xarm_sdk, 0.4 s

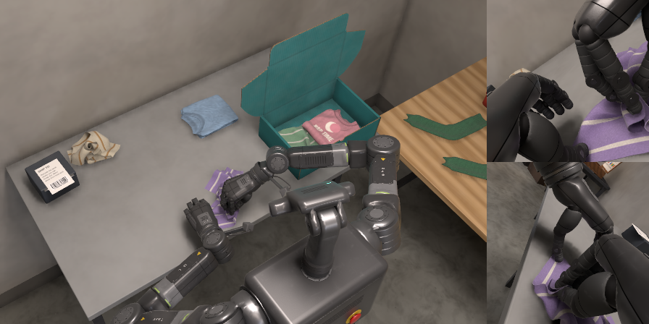R 422 -70 40, 4 26 -96, 16 95 26, 0, tips 13 41 123, 21 49 125, 3 49 125, -13 47 122, -28 49 109. L 455 8 28, 41 -18 -90, -90 11 -43, 49, tips 17 -15 125, 21 -79 125, 4 -79 125, -13 -80 121, -28 -82 109. Base. Camera -349 486 1560, 48 -36 -80, -57 -82 3
right.set_servo_cartesian([422.5, -69.8, 40.4, 164.6, 0.0, 170.5])
right.set_gripper_position(0)
right.move_thumb(13.0, 40.6, 123.3)
right.move_index(21.4, 48.5, 125.1)
right.move_middle(2.7, 49.3, 124.8)
right.move_ring(-12.6, 46.8, 122.0)
right.move_little(-27.8, 49.4, 109.2)
left.set_servo_cartesian([455.4, 7.8, 28.1, -154.5, -6.6, -99.9])
left.set_gripper_position(433)
left.move_thumb(17.0, -15.4, 124.5)
left.move_index(20.6, -79.3, 125.3)
left.move_middle(4.1, -79.3, 125.2)
left.move_ring(-12.6, -79.9, 121.3)
left.move_little(-27.7, -81.9, 109.2)
base.move(0.0, 0.0, 0.0)

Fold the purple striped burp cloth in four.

right.set_servo_cartesian([425.9, -58.9, 37.7, 173.1, 0.2, 171.4])
right.move_thumb(21.2, 82.1, 97.4)
right.move_index(17.7, 23.2, 111.1)
right.move_middle(5.3, 37.1, 117.9)
right.move_ring(-12.6, 47.6, 122.0)
right.move_little(-27.8, 50.1, 109.2)
left.set_servo_cartesian([454.0, 46.7, 26.2, -154.8, -5.0, -100.7])
left.set_gripper_position(477)
left.move_thumb(14.2, -10.0, 124.6)
left.move_index(20.7, -79.1, 125.3)
left.move_middle(4.1, -79.1, 125.2)
left.move_ring(-12.6, -80.3, 121.3)
base.move(0.1, 0.0, 0.0)
